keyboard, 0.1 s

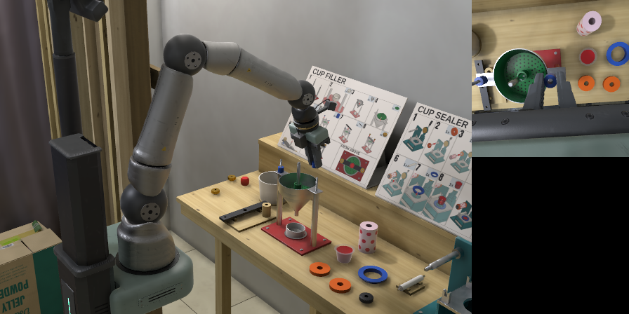R 225 801 1754, 24 96 18, 60 0 -80, 16. Camera 1075, 0 41 91, 100 0 0

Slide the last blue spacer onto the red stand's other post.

> d1 f6 s4 x16
